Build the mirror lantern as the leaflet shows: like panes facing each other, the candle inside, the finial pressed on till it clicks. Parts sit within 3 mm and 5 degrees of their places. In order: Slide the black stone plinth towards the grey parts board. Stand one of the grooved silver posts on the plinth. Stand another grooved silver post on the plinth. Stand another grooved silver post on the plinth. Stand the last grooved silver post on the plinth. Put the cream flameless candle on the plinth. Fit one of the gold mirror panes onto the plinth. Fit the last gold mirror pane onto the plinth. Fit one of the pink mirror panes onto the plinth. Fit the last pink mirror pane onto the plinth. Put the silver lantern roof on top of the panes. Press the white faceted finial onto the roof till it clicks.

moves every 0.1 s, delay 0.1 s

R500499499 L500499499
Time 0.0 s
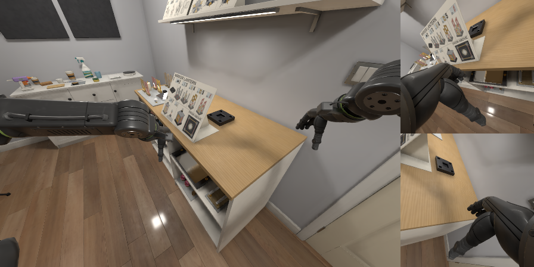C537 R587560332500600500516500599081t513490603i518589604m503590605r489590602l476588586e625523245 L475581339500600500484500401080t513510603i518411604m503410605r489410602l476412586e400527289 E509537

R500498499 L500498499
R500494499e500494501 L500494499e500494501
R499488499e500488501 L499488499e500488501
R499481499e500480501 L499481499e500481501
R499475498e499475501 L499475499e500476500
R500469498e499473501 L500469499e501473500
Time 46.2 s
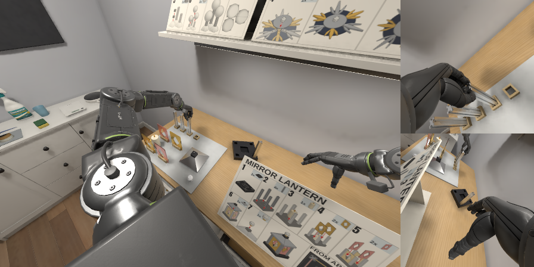C544 R609604312500600499455500589081t513490603i518589604m503590605r489590602l476588586e613549219 L487627422500600500439500420009t513471604i518446606m503451605r489454602l477452592e440555342 E552544

L528484491500495500500t502487496m500502500
L542492487500493500500t503487496i499510497
L554496484500491500500t504487496i498511497m501503499r500501500l500501500
L561497482500491500500i498512496
L564498481500490500500e535493516
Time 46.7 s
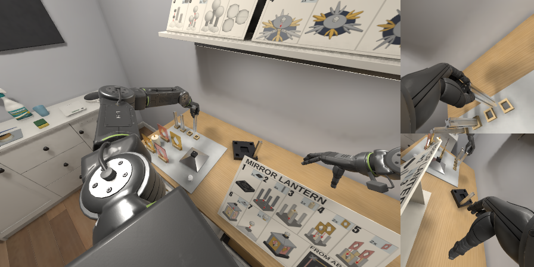C544 R609604312500600500455500589081t513490603i518589604m503590605r489590602l476588586e613549219 L500621418500600500445500416008t512470604i518446606m503451605r489454602l477452591e442553343 E552544

L564497481500490500500e541493515
L564497481500490500500e545492514
L564498481500490500500e550493513
L564497481501490499500
L564497481501489499500
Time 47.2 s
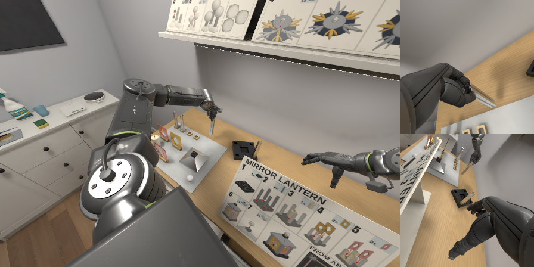C544 R608604312500600500455500589081t513490603i518589604m503590605r489590602l476588586e613549219 L527620411499600499458499409008t513470604i518446606m504452605r490455602l477453591e458551349 E552544

L563498481501489500500
L564498481500490500500
L564497481500490500500
L564497480500490499500e566502492
L563497480501490500500
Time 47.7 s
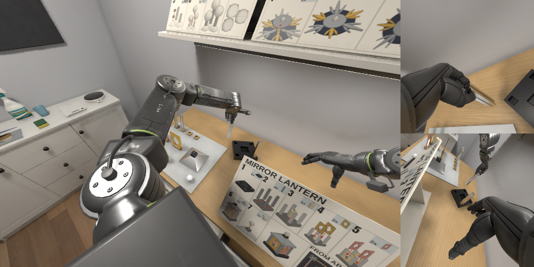C544 R608604312500600500455500589081t513490603i518589604m503590605r489590602l476588586e613548219 L554619404500600500473500404008t513470604i517446606m504452605r490455602l477453591e482550351 E552544

L562497481501490500500
L559498482501491500500
L549500484501492499500
L536503488501494499500
L520508492
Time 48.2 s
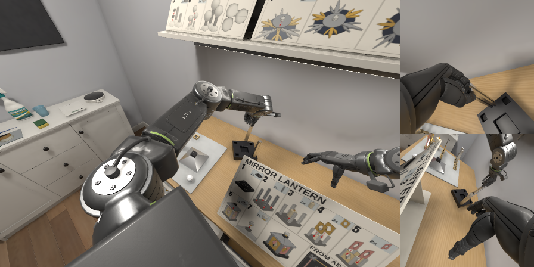C544 R608604312500600500455500589081t513490603i518589604m503590605r489590602l476588586e612548219 L580619396500600500487500401008t513470604i517446606m504452605r490455602l477453591e509553344 E552544

L509511496t502489497i500511497m499500500
L502509498500499500500t502491497i500510497
hold
hold
hold
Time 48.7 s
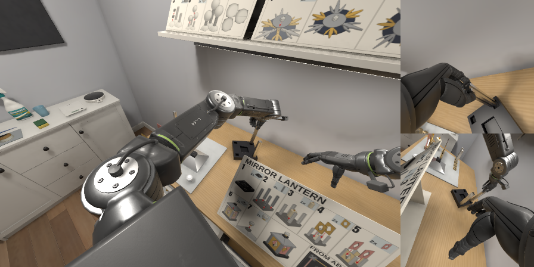C544 R608604312500600500455500589081t513490603i518589604m503590605r489590602l476588586e613548219 L586623395500600500490500400009t513471604i518446606m503452605r490455602l477453591e517557339 E552544

hold
hold
hold
L498498498
hold
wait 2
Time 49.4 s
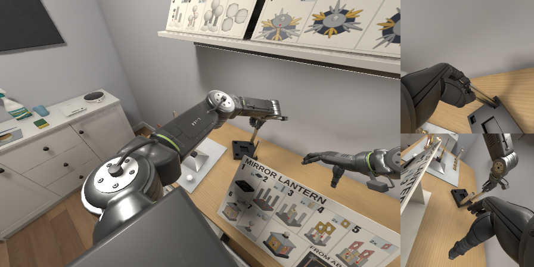C544 R608604312500600500455500589081t513490603i518589604m503590605r489590602l476588586e613548219 L586623395500600500491500400009t513471604i518447606m503452605r490455602l477453591e517557339 E552544

L498499498501499500500
L498499497501497499500
L497499496502493498500
L497500495502489498500
L497501495502487498500t503491497m501499500
L497501495503487498500
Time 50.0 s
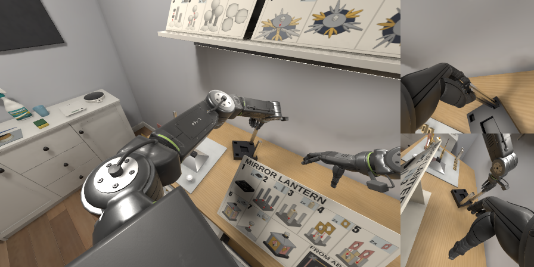C544 R608604312500600500455500589081t513490603i518589604m503590605r489590602l476588586e613548219 L585623394502600502499502400009t513471604i518447606m503452605r490455602l477453591e517557339 E552544

L498500495502490498500
L498500496502492499500
L498499497
hold
hold
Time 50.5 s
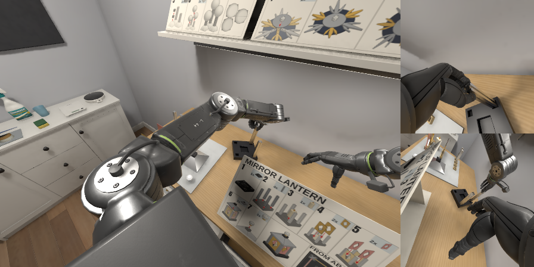C544 R608604312500600500455500589081t513490603i518589604m503590605r489590602l476588586e613548219 L585623393503600505513504401009t513471604i518447606m504451605r490455602l477453591e519558338 E552544

hold
L499500499500501500500
L500502499500502500500
hold
L499502498
L498502498
L498503498
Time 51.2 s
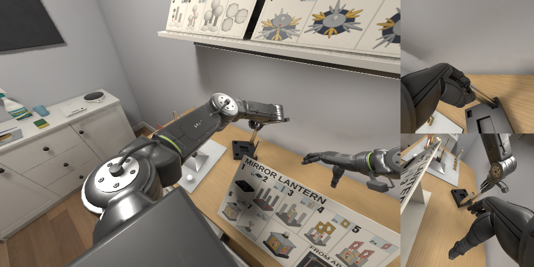C544 R608604312500600500455500589081t513490603i518589604m503590605r489590602l476588586e613548219 L585624393503600505511504401009t513471604i518447606m504451605r490455602l477453591e519559338 E552544

L497503498500500499500e503501498
L497503498500500498500
L497502498
hold
hold
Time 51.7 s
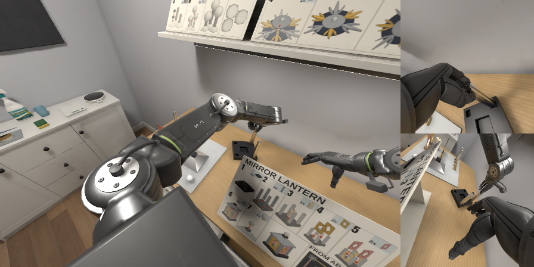C544 R608604312500600500455500589081t513490603i518589604m503590605r489590602l476588586e613548219 L585627393505600505511504401009t513471604i518446606m504451605r490455602l477453591e518559338 E552544

L499499498
hold
hold
L499501498501500500500
L498504498
L498506498
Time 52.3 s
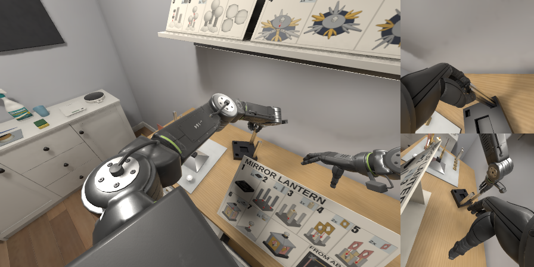C544 R608604312500600500455500589081t513490603i518589604m503590605r489590602l476588586e613548219 L585627393505600505511504401009t513471604i518446606m504451605r490455602l477453591e518559338 E552544

L499506498t502494499i499508498
Lt501498499i500503499
Lt500501500i500499500r500499500
Lt500501500m500498500r500498500l500498500
Lt500502500i500498500m500497500r500497500l500497500
Lt500502500i500498500m500496500r500497500l500496500
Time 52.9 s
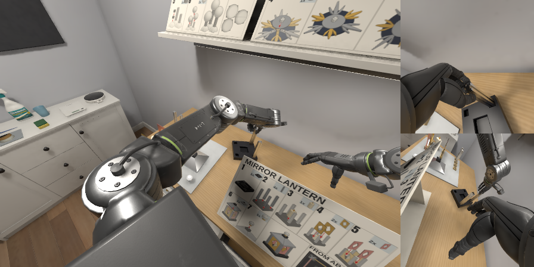C544 R608604312500600500455500589081t513490603i518589604m503590605r489590602l476588586e613548219 L585629393505600505511505401012t513472604i519445606m504451605r490454602l477453591e519561337 E552544

Lt500506500i500495500m500493501r500493500l500493500
Lt500511500i499490499m500488500r500487500l500488501
Lt500516500i499487499m500485500r500482501l500482501
Lt500515500i499488500m500485500l499484500
Li500493500r500488500l501490499
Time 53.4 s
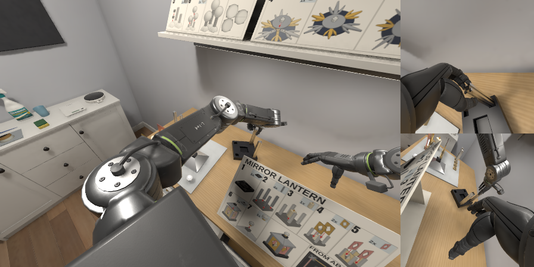C544 R608604312500600500455500589081t513490603i518589604m503590605r489590602l476588586e613548219 L585629393505600505511505401033t513483605i518435605m504438605r489441602l477439593e519561337 E552544

Li500497500r500493500l500494499
hold
Lr500498500
Ll500498500
Ll500499500
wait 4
L498492498
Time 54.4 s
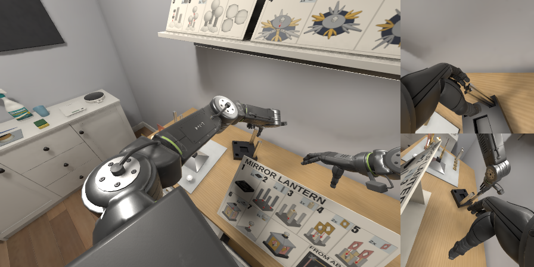C544 R608604312500600500455500589081t513490603i518589604m503590605r489590602l476588586e613548219 L585629393505600505511505401052t513493604i518428605m504428605r489428602l477426592e519561337 E552544

L498485499
L495477500500501500500
L489475502500502501500t499497500i500503500m500503500r500503500l500503500
L475480507500505501500t499495500i500508500m500508500r500508500l500509500
L461488511500507501500i500510500m500510500r500507500l500505500e460483522
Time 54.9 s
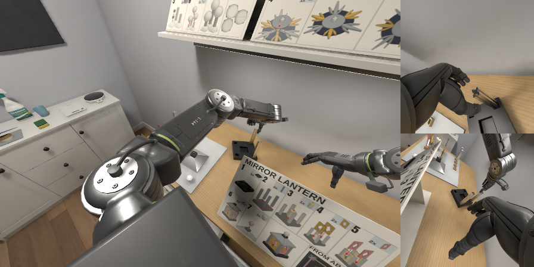C544 R608604312500600500455500589081t513490603i518589604m503590605r489590602l476588586e612548219 L583622394504600506509505401049t513492604i518430605m504430605r489430602l477428592e516557340 E552544

L447495516499510501500t500495500i500505500m500505500r500505500l500504500e445484523
L438497519499512501500t500496500i500504500m500504500r500504500l500503500e439486522
L432498521499513501500t500496500
L431498521499513501500t500496500
L431498521499513501500t500496500i500503500m500501500l500501500
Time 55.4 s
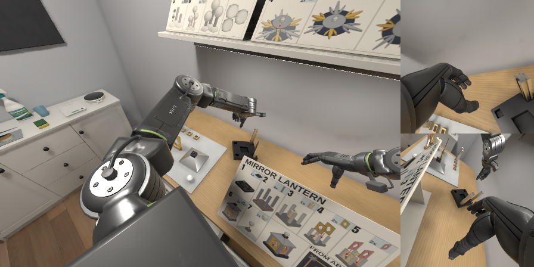C544 R608604312500600500455500589081t513490603i518589604m503590605r489590602l476588586e613548219 L560620402504600505493505400034t512485604i518438605m504438605r489438602l477436592e493550349 E552544

L432498521498513501500t500499500i500501500
L432498521499513502500t500499500
L432497521499513502500i500499500
L432497521499513501500
L432497521499513501500
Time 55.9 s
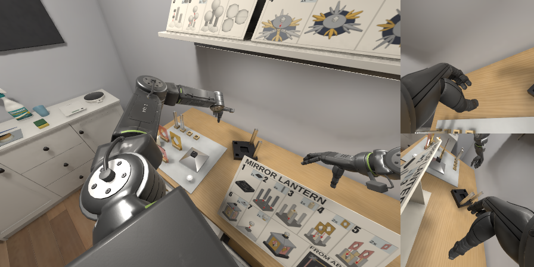C544 R608604312500600500455500589081t513490603i518589604m503590605r489590602l476588586e613549219 L531620411502600503474503404031t512483605i518439605m504439605r489438602l477436592e465550350 E552544

L432498521499513501500
L432497521500513501500
L433497521500514501500
L433497521500514501500
L433498521500513502500
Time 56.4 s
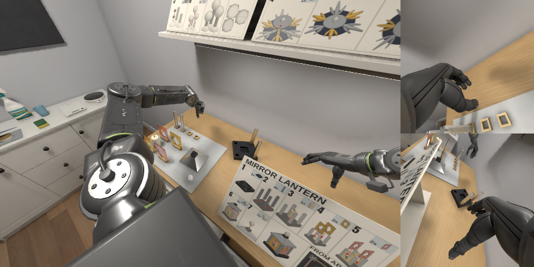C544 R608604312500600500455500589081t513490603i518589604m503590605r489590602l476588586e613549219 L502619421502600501455501411031t512483605i518439605m504439605r489438602l477436592e446552345 E552544

L435497521500513501500
L443498518500511501500
L454500514500510501500
L470504508
L483509504
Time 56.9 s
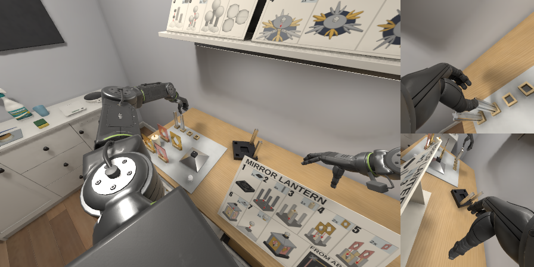C544 R609604312500600500455500589081t513490603i518589604m503590605r489590602l476588586e613549219 L477619430501600500441500419031t512483605i518439605m504439605r489438602l477436592e442555343 E552544

L493508500
hold
hold
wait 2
L500498498500501500500
L500500498
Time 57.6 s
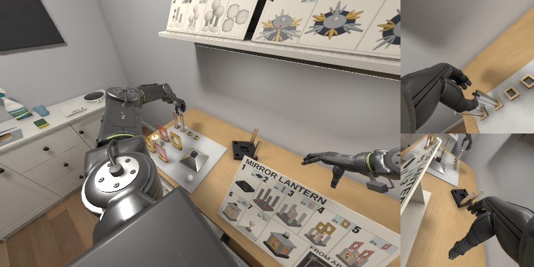C544 R609604312500600500455500589081t513490603i518589604m503590605r489590602l476588586e613549219 L474622431500600500440500420031t512483605i518439605m504439605r489438602l477436592e443556344 E552544

L500504498
L500510498
L500517498
L501519498
L501516498
